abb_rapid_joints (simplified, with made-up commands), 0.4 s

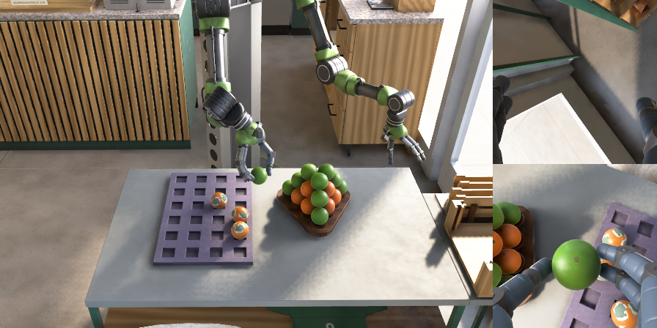R joints 33 26 102 49 -106 76, 631 -460 927, 56 -16 -81, -18 -98 7, 45, tips 0 -31 145, 12 31 147, -12 31 146. L joints 0 25 72 0 -102 0, 687 221 704, 57 0 -82, -82 0 -57, 126, tips 0 75 145, 12 -74 147, -12 -74 147. Torso joints 510. Camera 1500 -1181 1781, -64 50 -59, 62 79 -1
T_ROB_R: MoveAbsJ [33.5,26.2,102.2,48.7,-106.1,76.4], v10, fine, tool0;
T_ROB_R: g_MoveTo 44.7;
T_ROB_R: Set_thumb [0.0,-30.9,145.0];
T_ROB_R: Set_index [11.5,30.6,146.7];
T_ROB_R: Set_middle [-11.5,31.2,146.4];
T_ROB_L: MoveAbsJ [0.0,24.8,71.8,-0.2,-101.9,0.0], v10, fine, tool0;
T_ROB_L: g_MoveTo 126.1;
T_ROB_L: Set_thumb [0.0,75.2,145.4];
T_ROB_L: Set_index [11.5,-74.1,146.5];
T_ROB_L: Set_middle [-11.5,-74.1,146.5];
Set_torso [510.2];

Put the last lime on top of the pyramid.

T_ROB_R: MoveAbsJ [21.5,31.7,104.0,44.8,-104.5,92.9], v300, fine, tool0;
T_ROB_R: g_MoveTo 29.9;
T_ROB_R: Set_thumb [0.0,-24.9,143.8];
T_ROB_R: Set_index [11.5,26.2,145.9];
T_ROB_R: Set_middle [-11.5,25.4,145.4];
T_ROB_L: MoveAbsJ [0.0,24.8,71.9,-0.2,-101.9,0.0], v10, fine, tool0;
